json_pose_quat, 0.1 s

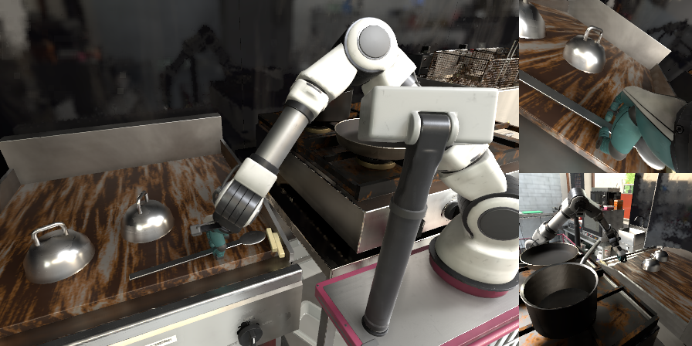R 531 448 -2, 0 6 -100, 100 6 0, 6, tips 19 32 106, 19 61 108, 7 45 62, -10 43 56. Camera -6 533 497, 83 -32 -46, -36 -93 -1
{"arm": {"position": [0.531, 0.448, -0.002], "rotation": [0.022, -0.684, -0.729, -0.022], "gripper": 0.006, "thumb": [0.019, 0.032, 0.106], "index": [0.019, 0.061, 0.108], "middle": [0.007, 0.045, 0.062], "ring": [-0.010, 0.043, 0.056]}}

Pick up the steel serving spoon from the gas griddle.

{"arm": {"position": [0.556, 0.450, -0.002], "rotation": [0.022, -0.680, -0.732, -0.022], "gripper": 0.000, "thumb": [0.018, 0.040, 0.102], "index": [0.020, 0.051, 0.103]}}
